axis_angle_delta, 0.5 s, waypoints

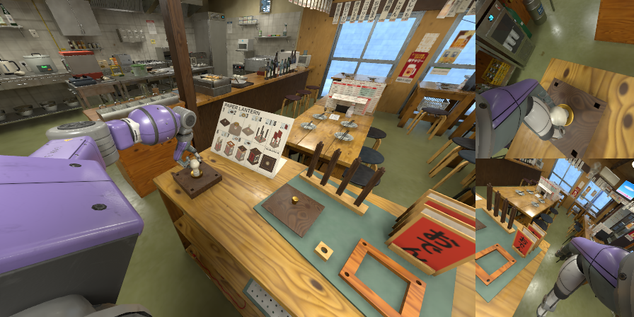R 420 -361 355, 0 0 -100, 100 0 0, 96, tips 15 -12 123, 21 106 124, 4 106 125, -13 107 122. L 429 568 108, 39 -27 -88, 73 -49 48, 24, tips 15 -20 124, 15 -74 125, 7 -44 74, -10 -40 66. Base. Head 40 37. Camera 132 56 556, 61 51 -60, 65 -76 0

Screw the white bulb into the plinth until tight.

right position: 0.0 0.0 0.0
left position: 0.3 0.1 -0.1; rotation: 0.01 0.00 -1.00 65.3; gripper: 0.7; thumb: 0.0 -1.8 -0.4; index: 0.2 1.8 -0.4; middle: 0.0 0.0 -0.5; ring: 0.0 0.0 -0.5
head: 0.1 -0.1
